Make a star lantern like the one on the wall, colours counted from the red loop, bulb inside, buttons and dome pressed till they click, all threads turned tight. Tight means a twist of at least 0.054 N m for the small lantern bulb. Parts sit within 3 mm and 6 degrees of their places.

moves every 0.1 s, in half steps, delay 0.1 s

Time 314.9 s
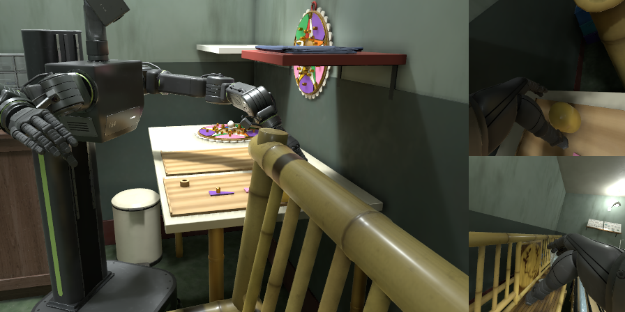C517 R434547400569569480532446422081t513490603i518589604m503590605r489590602l476588586e331555457 L534589505500600501414499551081t513510603i520412605m505411605r492466555l482467550e487545588

hold
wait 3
L498498506
hold
hold
hold
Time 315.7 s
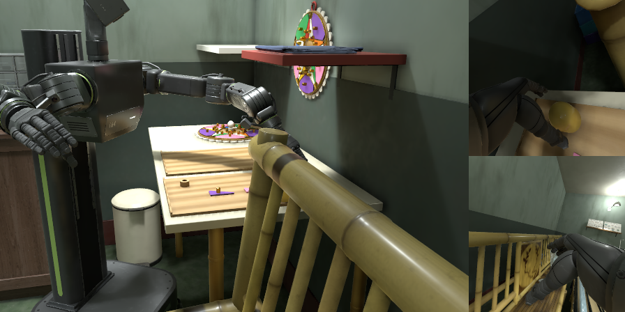C517 R434547400569569480532446422081t513490603i518589604m503590605r489590602l476588586e331555457 L534590505500600501414500551081t513510603i520412605m505411605r492466555l482467550e487545588

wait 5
L499514502t500492502i500503501m500502500
L499530502t500490502i500505501m500505500
L497546501t500491501i500505500
L497552501i500502500m500505500
L497548501t500497500i500499499m500505500
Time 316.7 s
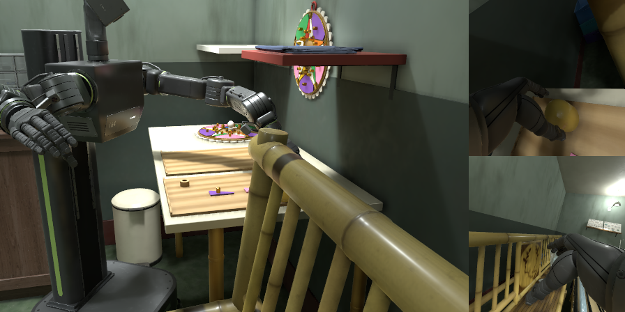C517 R434547400569569480532446422081t513490603i518589604m503590605r489590602l476588586e331555457 L534596505500600501414499551070t513500605i519420607m505416605r492466555l482467550e487549588

L497540503t499495500i500497498m500505500
L499524504i501492498m500505500
Lt500496500m500505500
Lt500496500m500505500
Lt500496500m500505500
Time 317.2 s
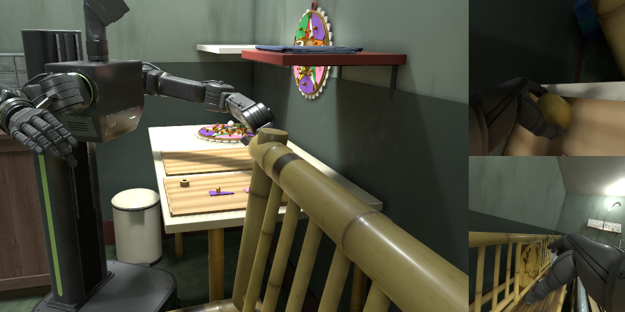C517 R434547400569569480532446422081t513490603i518589604m503590605r489590602l476588586e331555457 L534601505500600501414500551064t512495605i520414605m505423605r492466555l482467550e486551588

Lt500496500i500499500m500505500
Lt500501500m501500500
Lt501489499i499505501m500505499r500500499
L499496502t501477497i499511502m500511498r500500497l501500498
L499488502t502469494i499514502m500515497
L497474508t501473495m500517497
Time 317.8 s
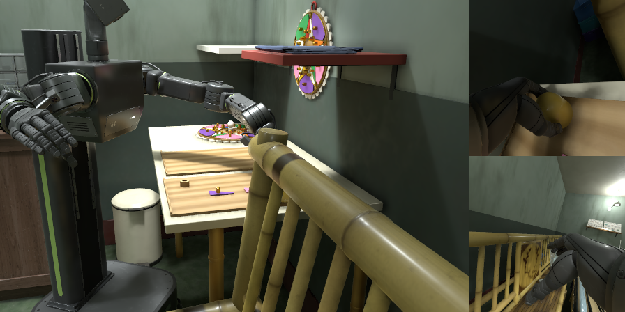C517 R434547400569569480532446422081t513490603i518589604m503590605r489590602l476588586e331555457 L534601505500600501414500551054t513490604i519422607m505425605r492466553l482467549e486551588

L493448527t502471493i500509500m500519496r500500498l501500498
L486424557i499508500r500500498e522460569
L479408601t502470493i499507500r500500498l500500498
L473406639i499507500m500517497r500500498l500500498
L468424665e512460672
